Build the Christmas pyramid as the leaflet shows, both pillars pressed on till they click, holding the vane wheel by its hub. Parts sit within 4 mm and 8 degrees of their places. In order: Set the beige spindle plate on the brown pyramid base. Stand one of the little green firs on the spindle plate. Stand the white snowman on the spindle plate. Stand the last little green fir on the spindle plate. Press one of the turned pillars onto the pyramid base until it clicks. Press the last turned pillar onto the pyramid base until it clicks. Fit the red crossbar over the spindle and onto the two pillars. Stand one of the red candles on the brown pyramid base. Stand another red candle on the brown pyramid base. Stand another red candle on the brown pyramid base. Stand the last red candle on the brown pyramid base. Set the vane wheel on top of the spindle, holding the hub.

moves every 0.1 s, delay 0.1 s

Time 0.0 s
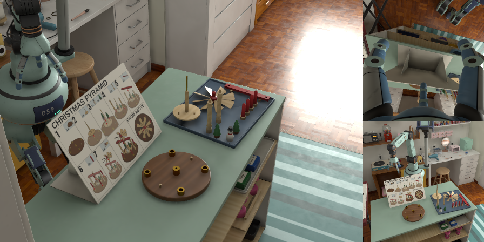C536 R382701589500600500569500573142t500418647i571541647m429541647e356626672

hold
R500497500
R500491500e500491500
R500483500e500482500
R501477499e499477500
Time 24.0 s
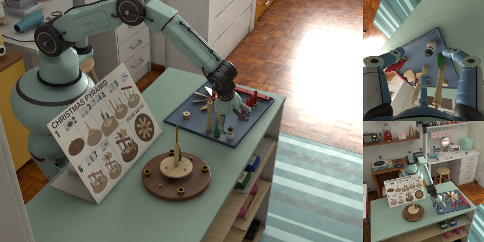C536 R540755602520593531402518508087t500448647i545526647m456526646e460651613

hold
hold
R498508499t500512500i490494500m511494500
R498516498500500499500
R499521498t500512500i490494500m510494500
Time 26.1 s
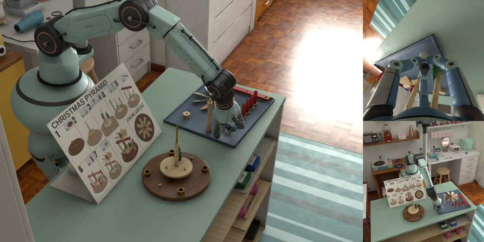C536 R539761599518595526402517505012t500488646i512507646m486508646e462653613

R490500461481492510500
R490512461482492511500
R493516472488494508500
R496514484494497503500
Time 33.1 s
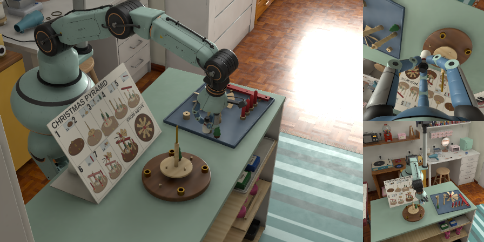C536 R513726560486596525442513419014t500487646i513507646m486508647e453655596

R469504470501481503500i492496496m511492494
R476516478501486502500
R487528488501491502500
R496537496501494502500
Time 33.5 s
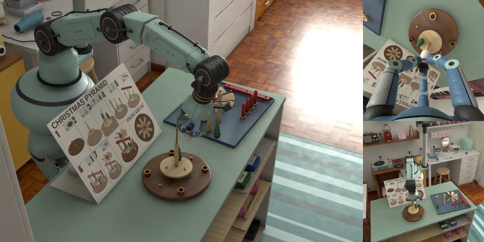C536 R501727549477595522463513408014t500487646i513507646m486508647e450657592

R500540500500497501500
R500538500
R500528500m510491493
R500518500
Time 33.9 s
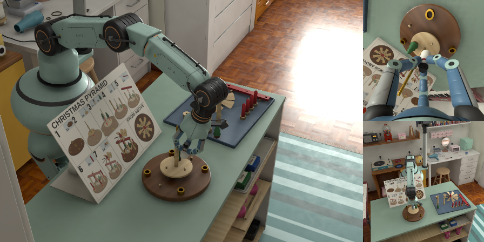C536 R499744548474594522468513406014t500487646i513507646m486508647e452664590

R500510500
R501505500
hold
R500500500
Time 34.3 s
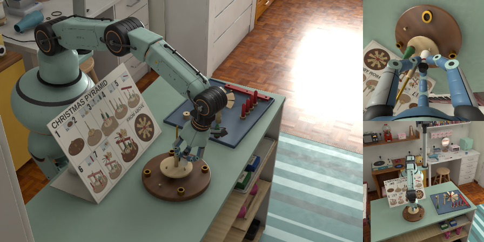C536 R500749548474594522468513406014t500487646i513507646m485508646e453666590

hold
hold
R499503500496499496500
R498507500492499493500
R498507501491500493500
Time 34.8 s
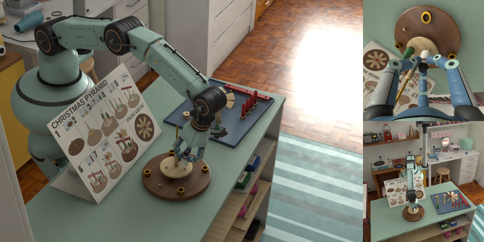C536 R499750548476595519469511406014t500487646i513507646m485508646e452663591

R499508501492500494500
R499508500495499496500
R499509500
R500507500t499508496i493496496
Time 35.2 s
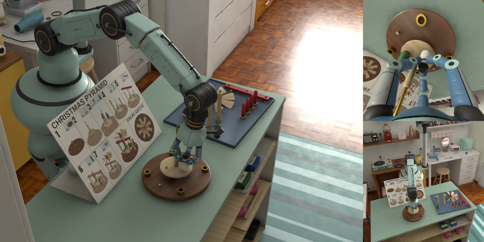C536 R499754548484598509470503405014t500487646i513507646m485508646e450654594

R500505500
hold
hold
hold
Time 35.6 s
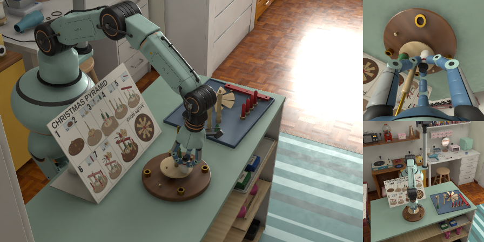C536 R499756548484598508470503405014t500487646i513507646m485508646e450654594

Rt500504498i497498498m505496497
R500499500t500499500i499500500m501500500
Rt500498500i502501500m498501500
Rt500496500i504502500m497502500
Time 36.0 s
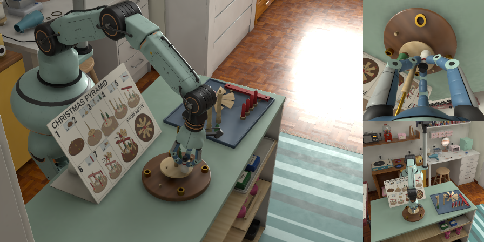C536 R499755548484598508470503405015t500486646i513508646m485508646e450654594

Rt500488500i510506500m491505500
R500498500t500476500i520512501m480512500
R501489500t500468500i528516501m473516500
R501478500t500474500i523514501
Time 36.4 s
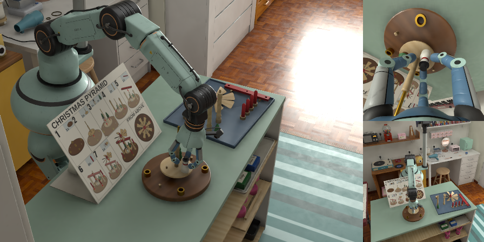C536 R499755548484598508470503405046t500469646i526515646m473515647e450654594

R501468501m486508500
R502461501t500494500
R502452502502500501500
R503447503503500502500
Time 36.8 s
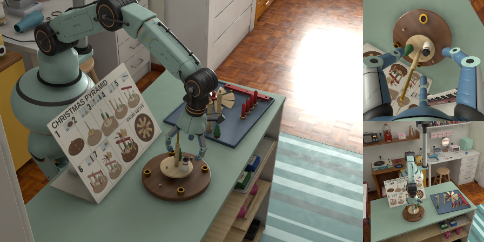C536 R500739548484598508470503405087t500448646i544526647m455526647e448648596

R507450510503500502500i501500500
R512460521504499503500
R518473534504499503500
R524485545504499503500
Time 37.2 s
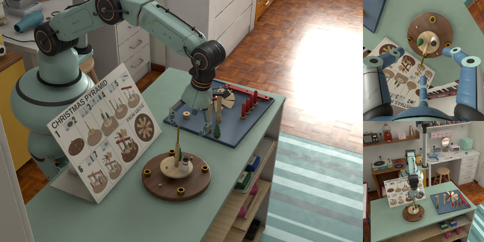C536 R504719555481597513471507405088t500448646i545526647m454526647e447644599

R526496550505499503500
R525505551505499503500
R526512551505499503500
R525517549505499503500
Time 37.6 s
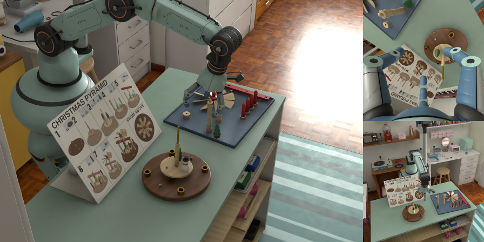C536 R515719577477595519472512405088t500448646i545526647m454526647e454645607

R523525547506499503500
R522531543505499502500
R519539538504499501500
R516545532504499501500
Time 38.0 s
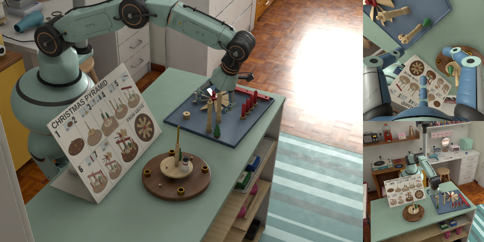C536 R526733599472593525473518405088t500448646i545526647m454526647e464656615

R511547522503500501500
R508545513
R503534507501500500500
R501521503
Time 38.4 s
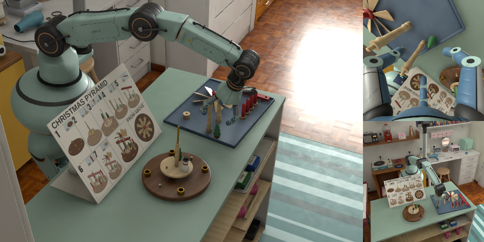C536 R529750606471592528473520406088t500448646i545526647m454526647e468666617

R500510500
R500506500
hold
hold
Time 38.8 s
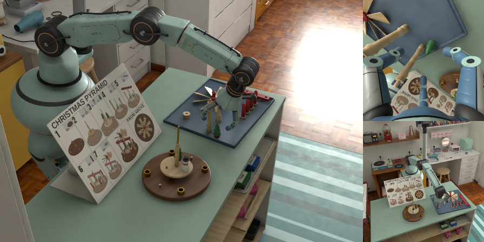C536 R529754606471591528473520406088t500448646i545526647m454526647e469670617

hold
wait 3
R500499499
hold
R500500500
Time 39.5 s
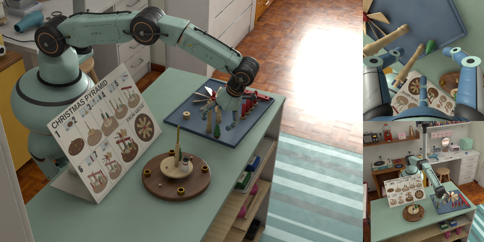C536 R529754606471592528473520406088t500448646i545526647m454526647e469669617

hold
R501502500t500506500i495497500m505497500
R501509501t500512500i490494500m510494500
R501517502t500512500m510494500
R501524502t500512500i490494500m511494500
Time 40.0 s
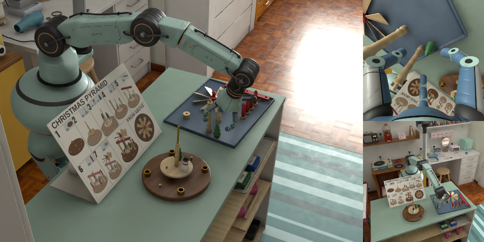C536 R529757606471591528473520406074t500456647i539523647m460523647e470671617

R501526501t500512500i489494500m511494500
R501521500t500512500i489494500m511494500
R501513500t500512500i489493500m511494500
R500508500t500512500i489493500m511494500
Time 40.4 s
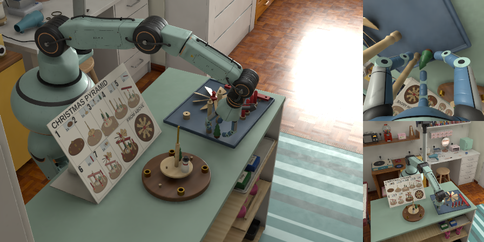C536 R530767607471591528473520406043t500472647i526515647m474515647e471678616

R500504500t500512500i489493500m511494500
R500502500t500512500i488493499m511494499
Rt500502499i496498498m504498498
Rt500505497i492496496m508495496
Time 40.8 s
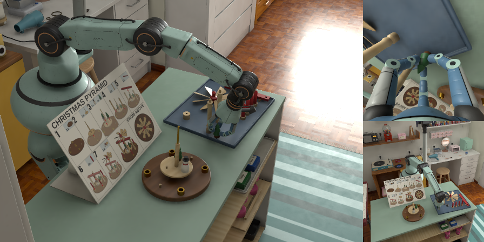C536 R530768607471591528473520406019t500484647i516509647m484509647e472679616

Rt500508496i489494494m511494494
Ri488494495m512494495
Ri489494495
R500498500
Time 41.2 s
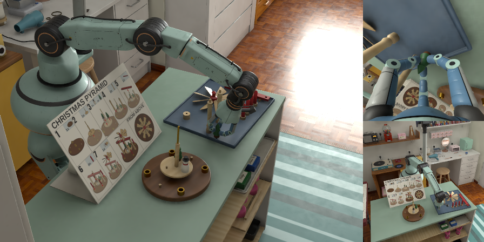C536 R530768607471591528473520406017t500485646i515508646m485508646e472679616

R500489500
R500478500
R500466500
R499458500
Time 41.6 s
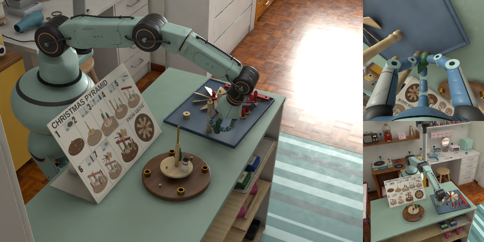C536 R530761607471592528473520406016t500485646i515508646m485508646e471675617

R498454499
R496455498500501501500
R490458495499505500500
R483461491498509500500
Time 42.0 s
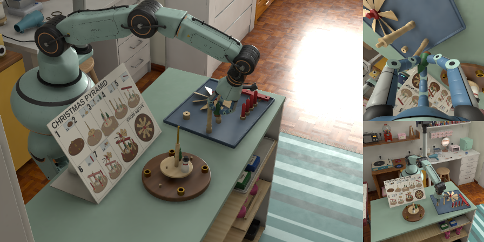C536 R528742606472592528472520406016t500485646i515508646m485508646e468664617

R475462484496514500500
R468465478494518500500
R462469473494523500500
R460474470494526499500
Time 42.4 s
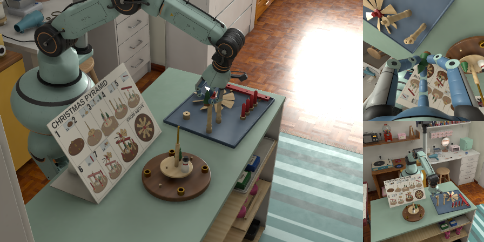C536 R517726598479594527451514414016t500485646i515508646m485508646e457643616

R460479466494528499500
R461483464494530499500
R463487461495532499500
R464489458496533499500
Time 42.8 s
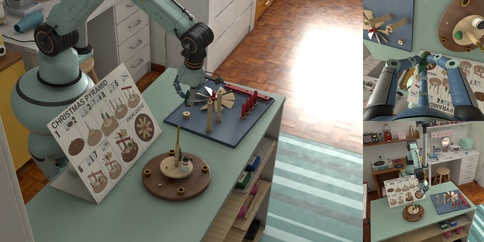C536 R498717581495597525415509448016t500485646i515508646m485508646e436623613

R467493455498533499500
R472498453499532498500
R478506451500531498500
R485514454501528498500
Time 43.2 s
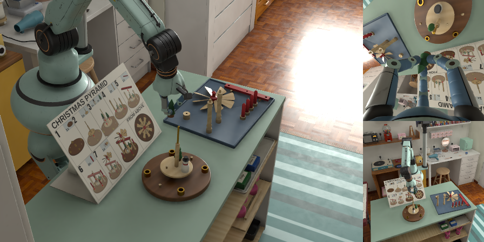C536 R487715563508597523401511489016t500485646i515508646m485508646e428620609

R493526464501524498500
R498535477501521498500
R500543490502519498500
R500547497502516498500
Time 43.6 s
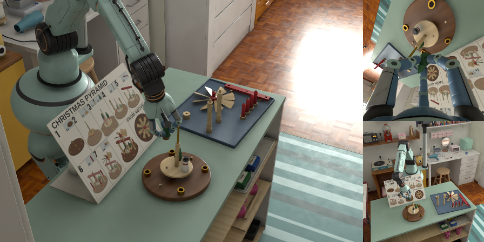C536 R484728549519596521404514524016t500485646i515508646m485508646e426625599

R500545500501512499500
R500540500500508499500
R500528501
R499518501500501500500
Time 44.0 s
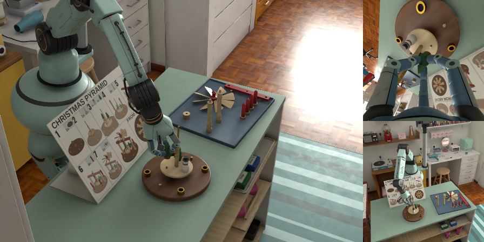C536 R484746549524595520409515540016t500485646i515508646m485508646e429632594

R500509500
R500505500
R500502500
hold
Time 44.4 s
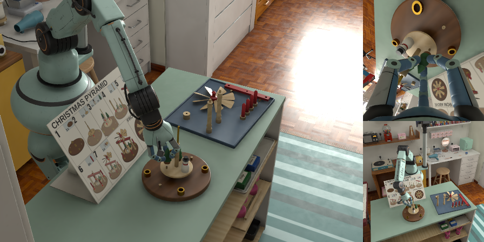C536 R484750549524595520410514540016t500485646i515508646m485508646e431634592

hold
R500503500
R500506499
R499508499
R499508499500500499500
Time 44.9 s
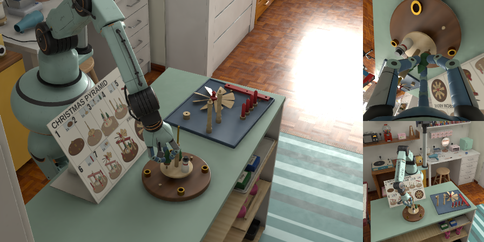C536 R484751549524595520409514540016t500485646i515508646m485508646e431635591

R499509499
R500509500
R500506500
R500504500
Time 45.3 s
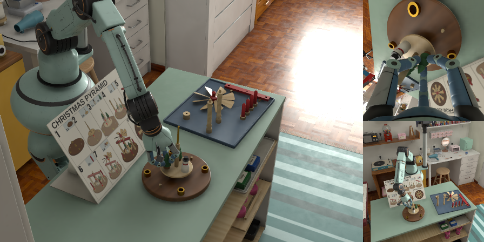C536 R483755549525595520410515540016t500485646i515508646m485508646e432637590

hold
hold
hold
Rt500505498i491495496m509497496
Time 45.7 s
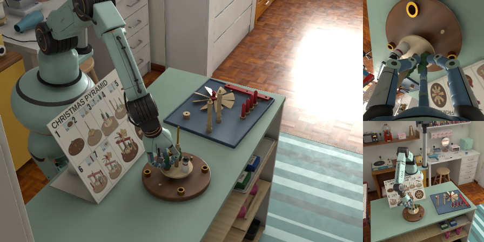C536 R483756549525595520410515540016t500485646i515508646m485508646e432638590

R500499500t500502499i497498499m503499499
Rt500499500i501501500m499500500
Rt500497500i503502500m497501500
Rt500495500i504503500m496502500
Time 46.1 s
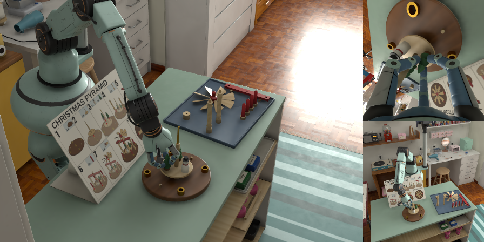C536 R483756549525595520410515540019t500483646i516509647m484509646e432637590

R500498500t500489500i508505500m491505500
R500489500t500491500i506504500m493504500
R501478501
R501469501m499501500
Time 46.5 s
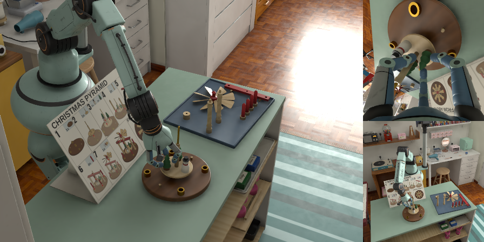C536 R484751549525595520410515540037t500473646i523513647m477513646e430635591

R502465501
R502460500
R502456501
R503455503
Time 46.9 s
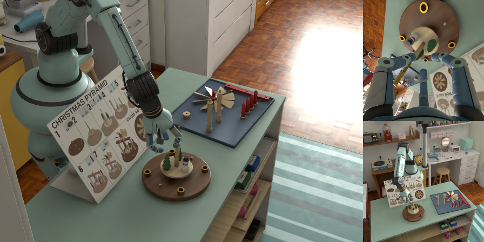C536 R484736549525595519410516540038t500473646i523513647m477514646e428629596

R504457508500499501500
R509466519498495501500
R515475531495491502500
R521489543493486503500
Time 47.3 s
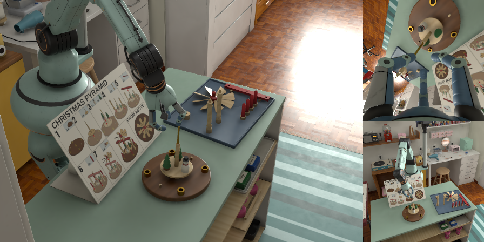C536 R487719555523596518408516535038t500473646i523513647m477514646e424621604

R525499550491481504500
R528506552490478505500
R529509551491477506500
R530512551492477506500
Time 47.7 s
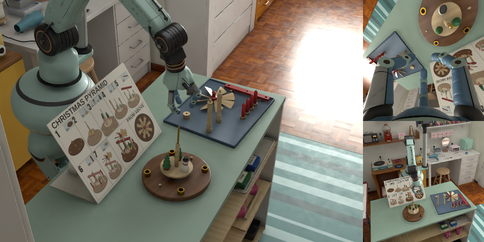C536 R498719576512599509401512505038t500473646i523514647m477514646e428617616

R530513550493479506500
R530515549494482505500
R531516548496486504500
R530517545498492503500
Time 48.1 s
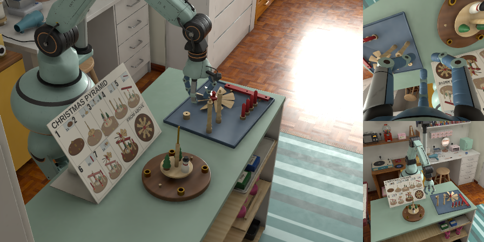C536 R511725598502600501403502475038t500473646i523513647m477514646e438620625

R527517540
R518514528
R510510515
R505507507
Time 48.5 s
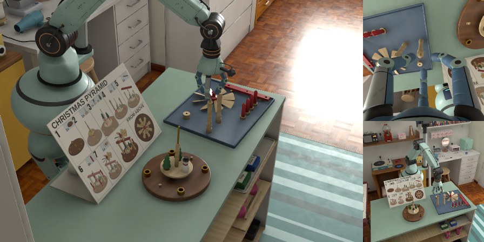C536 R521732613499600500405499470038t500473646i523513647m477514646e447626630

R502504503
hold
R500501500
hold
hold
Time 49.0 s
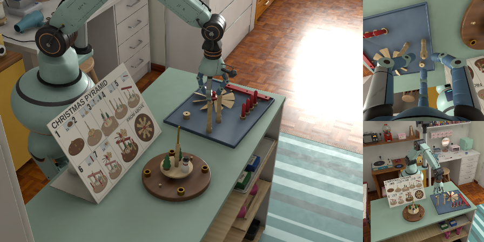C536 R522734614500600500405500470038t500473646i523514647m477514646e449627631

R499511499500499499500t500503500i497498500m502498500
R499521499i496497499m504498499
R499523499i498499500m502499500
R500517500t500502500i496498499m503498499
